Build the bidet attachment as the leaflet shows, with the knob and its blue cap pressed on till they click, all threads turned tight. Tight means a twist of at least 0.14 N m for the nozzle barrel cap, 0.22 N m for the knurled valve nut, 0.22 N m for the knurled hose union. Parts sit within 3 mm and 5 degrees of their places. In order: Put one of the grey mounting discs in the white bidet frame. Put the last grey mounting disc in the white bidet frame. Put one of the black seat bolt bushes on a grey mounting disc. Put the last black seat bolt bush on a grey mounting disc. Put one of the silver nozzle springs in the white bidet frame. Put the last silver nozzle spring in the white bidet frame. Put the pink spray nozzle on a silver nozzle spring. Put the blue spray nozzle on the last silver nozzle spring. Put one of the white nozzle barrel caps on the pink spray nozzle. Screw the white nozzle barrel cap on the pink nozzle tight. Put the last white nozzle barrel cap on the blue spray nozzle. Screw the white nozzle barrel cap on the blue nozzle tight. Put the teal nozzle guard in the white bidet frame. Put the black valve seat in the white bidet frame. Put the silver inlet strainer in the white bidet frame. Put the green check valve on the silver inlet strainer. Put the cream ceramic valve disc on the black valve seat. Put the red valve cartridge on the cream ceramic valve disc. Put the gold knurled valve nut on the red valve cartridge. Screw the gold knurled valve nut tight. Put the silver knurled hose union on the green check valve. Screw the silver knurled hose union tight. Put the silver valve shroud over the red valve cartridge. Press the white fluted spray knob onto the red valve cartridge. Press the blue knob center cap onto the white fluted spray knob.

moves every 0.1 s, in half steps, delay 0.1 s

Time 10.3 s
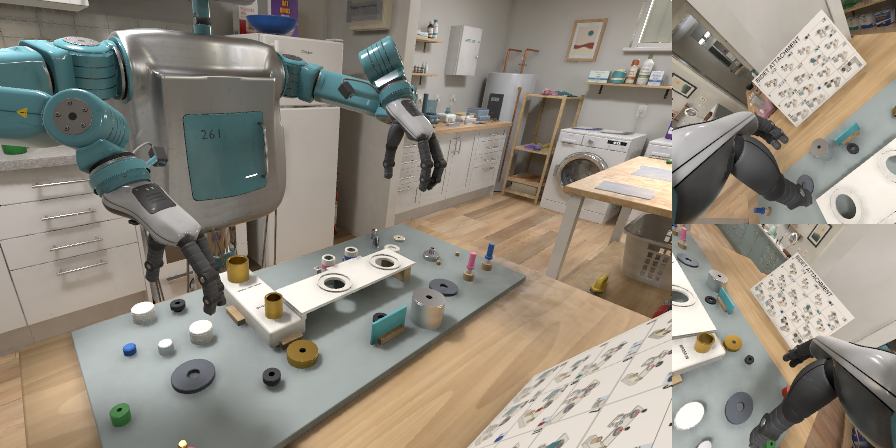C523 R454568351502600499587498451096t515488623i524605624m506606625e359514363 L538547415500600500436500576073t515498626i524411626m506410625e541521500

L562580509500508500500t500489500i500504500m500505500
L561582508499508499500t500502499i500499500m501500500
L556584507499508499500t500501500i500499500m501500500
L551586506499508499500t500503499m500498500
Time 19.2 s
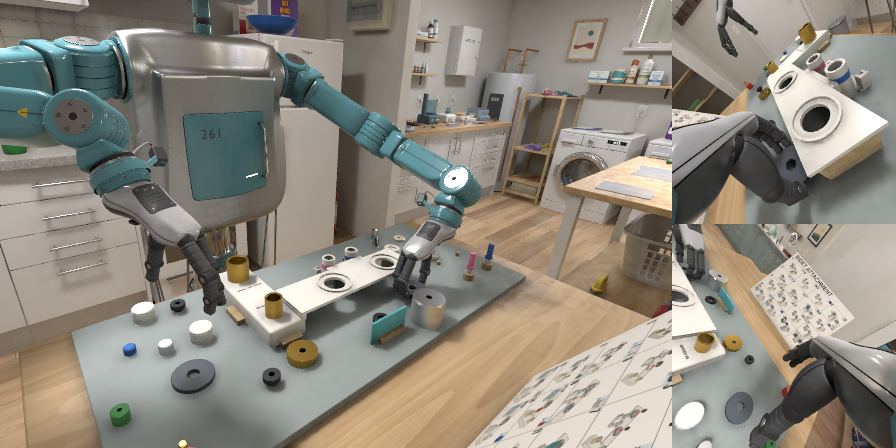C523 R454568351502600499587498451096t515488623i524605624m506606625e359514363 L546600411499600499570501571055t515490624i524420626m506420625e529538486

L503462497500490500500e519488526
L497452506500482500500e533492557
L489444511500474500500
L476440521500468500500
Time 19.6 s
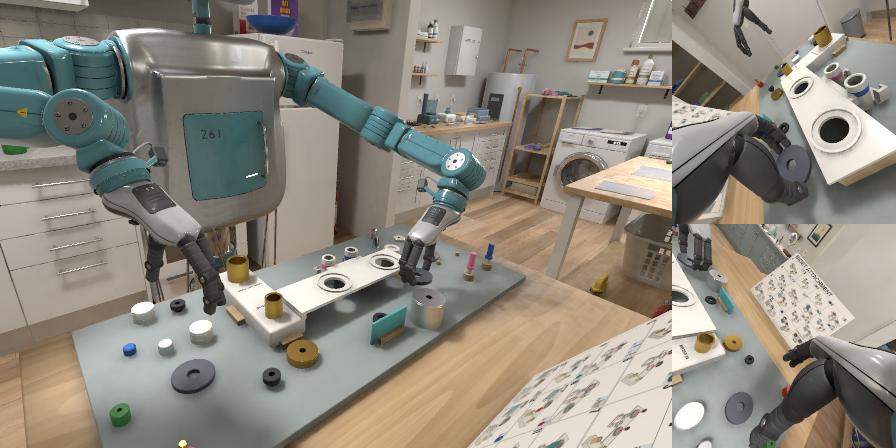C523 R454568351502600499587498451096t515488623i524605624m506606625e359514363 L546591411500600500563500578055t515490624i524420626m506420625e532535489

L461442532500466500500
L448464544500464500500
L441488549499464501500
L451514539500470503500
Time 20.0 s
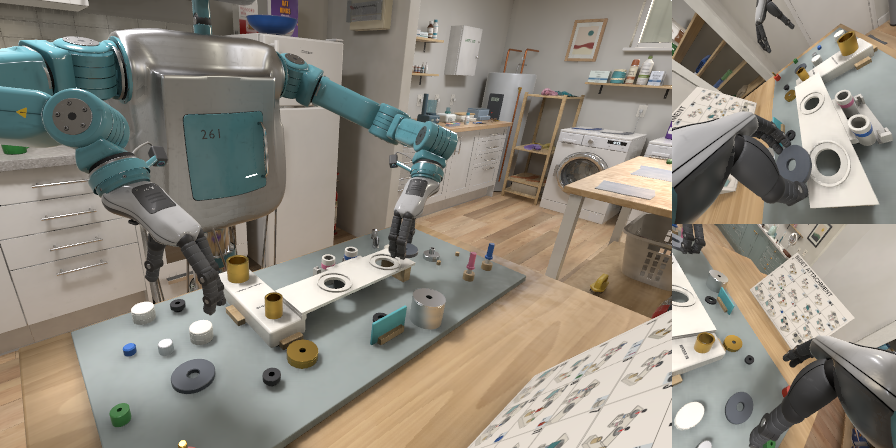C523 R454568351502600499587498451096t515488623i524605624m506606625e359514363 L539581417501600500543500590055t515490624i524420626m506420625e539534508

L467528524500476503500t501493500i499502500m500503500
L484528510500486503500
L494520503
L500510500
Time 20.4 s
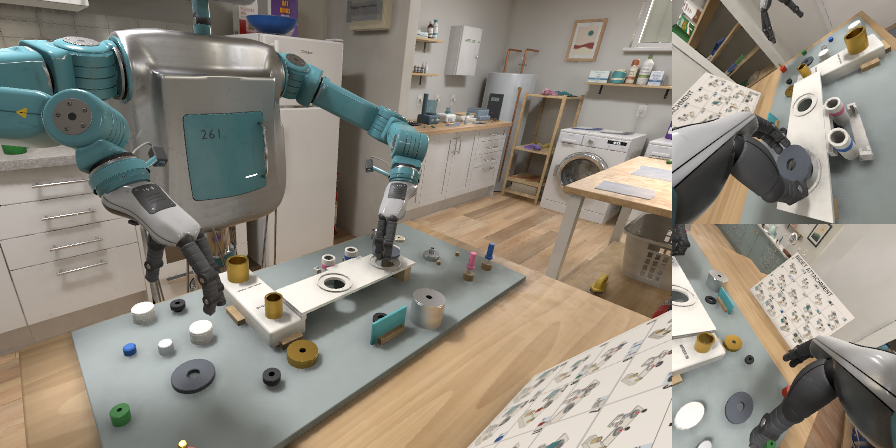C523 R454568351502600499587498451096t515488623i524605624m506606625e359514363 L531586423500600499526501597054t516489624i524420626m506420625e539537518

L500504500500500500500
hold
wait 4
L500502500
L500506497
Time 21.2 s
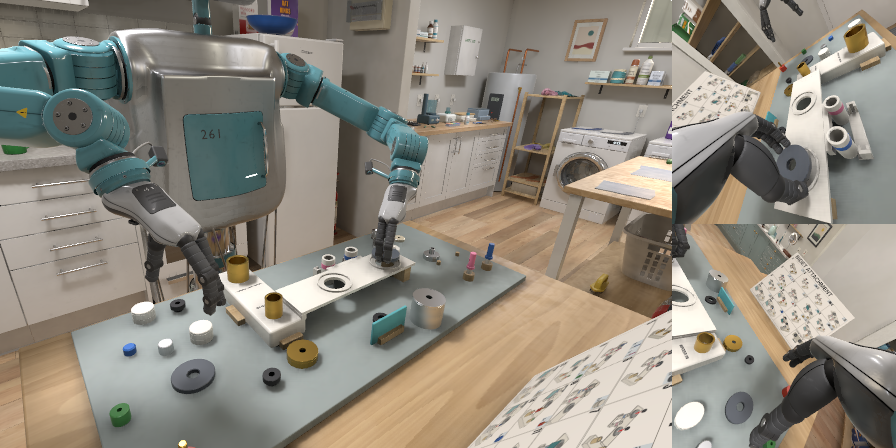C523 R454568351502600499587498451096t515488623i524605624m506606625e359514363 L531587423500600499526501597054t516489624i524420626m506420626e539537518

L500508497
L501510499
L500510500
L500508500
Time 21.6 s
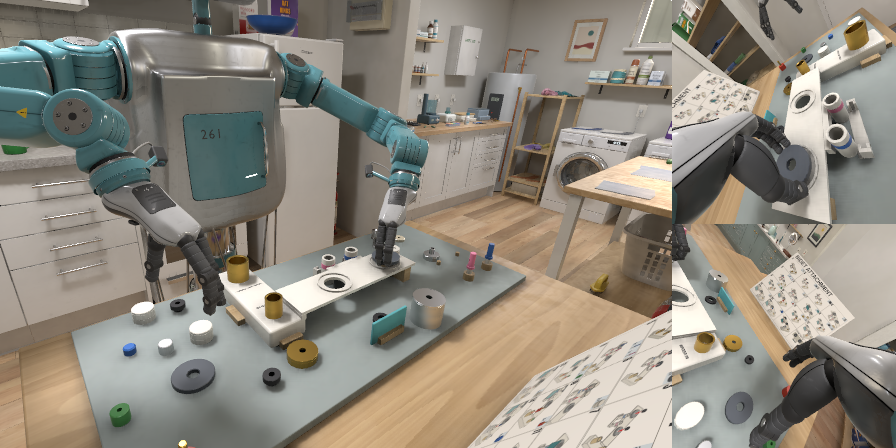C523 R454568351502600499587498451096t515488623i524605624m506606625e359514363 L532589423500600499526501597054t516489624i524420626m506420626e538538517

L500506500
L500504500
hold
hold
R500518500t500503501i500494501m500497500 Lt500496500m500502500
